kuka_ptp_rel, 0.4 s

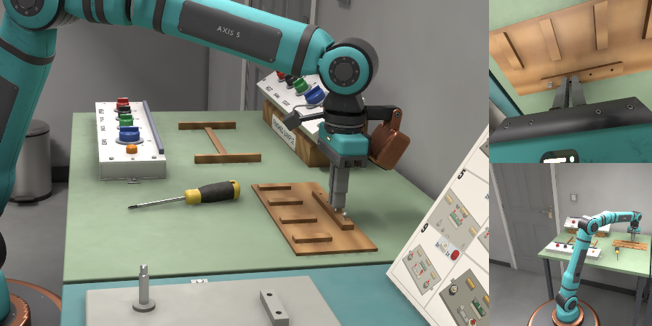R joints 11 18 85 0 77 -30, 822 -152 37, 0 0 -100, -32 95 0, 8. Base. Camera 774 -1249 448, -10 95 -31, 99 11 4

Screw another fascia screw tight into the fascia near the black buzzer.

PTP_REL {A1 -0.39, A2 -0.83, A3 -1.67, A4 -0.41, A5 2.36, A6 -1.03}
GRIP(0.1)
